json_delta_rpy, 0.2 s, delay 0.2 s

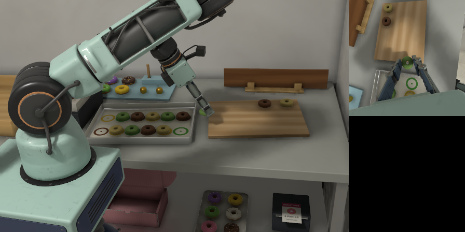R 514 -194 80, 24 -42 -88, -87 -49 -1, 37. Camera -559 -437 664, 83 27 -49, 26 -96 -8

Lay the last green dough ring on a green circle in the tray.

{"arm": {"position": {"x": -9.3, "y": 22.9, "z": -11.0}, "rotation": {"roll": 0.3, "pitch": 0.0, "yaw": -4.1}, "grip": 0.26}}
